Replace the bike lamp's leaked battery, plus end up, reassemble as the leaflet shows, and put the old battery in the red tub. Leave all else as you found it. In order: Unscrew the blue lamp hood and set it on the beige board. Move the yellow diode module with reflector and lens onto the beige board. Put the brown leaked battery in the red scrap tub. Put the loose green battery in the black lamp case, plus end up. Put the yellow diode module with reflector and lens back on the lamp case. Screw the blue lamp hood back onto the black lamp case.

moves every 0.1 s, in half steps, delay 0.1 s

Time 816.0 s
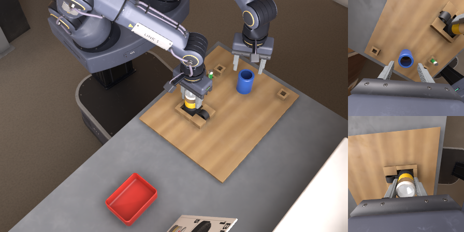C557 R509755429500600500425500567042e444656445 L552743450500600500402500521064e511653509

R499466502
R497448500
R495444496
R483456483
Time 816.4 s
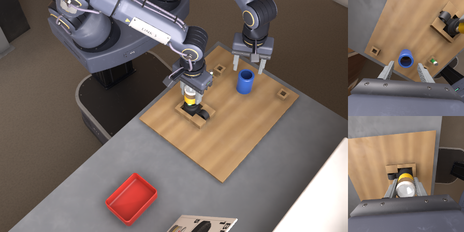C557 R508747429500600500425500567042e440653447 L552743450500600500402500521064e512653509

R470474467
R456490453
R451500446
R454522452
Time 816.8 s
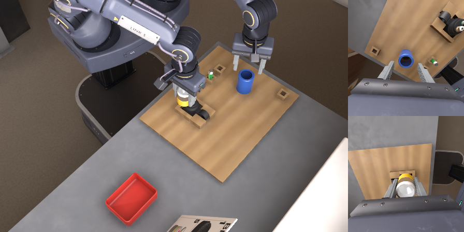C557 R501744420500600500425500567042e434652445 L552743450500600500402500521064e512653509

R465542464
R480560481
R492566494
R497558500
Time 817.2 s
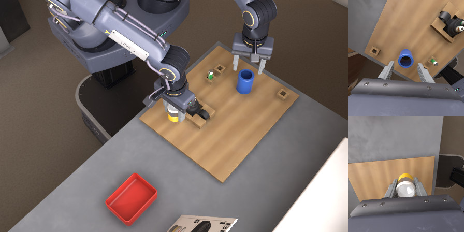C557 R496755415500600500425500567042e434656441 L552743450500600500402500521064e512653509

R499542502
R500520503
hold
hold
